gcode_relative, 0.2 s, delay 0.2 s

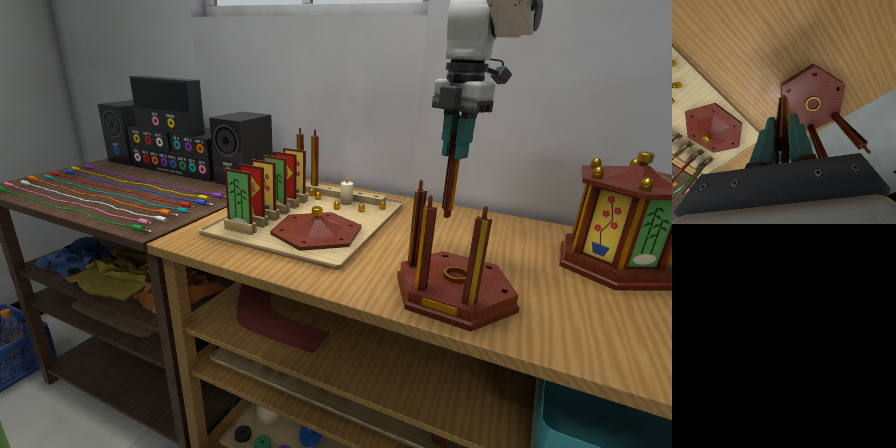R 642 -382 246, 0 0 -100, -41 -91 0, 18. Base. Camera -140 -536 415, 82 42 -39, 46 -89 3

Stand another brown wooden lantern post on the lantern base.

G91 G1 X-26.5 Y-38.3 Z-7.5 A0.0 B-0.1 C6.0 S9.4
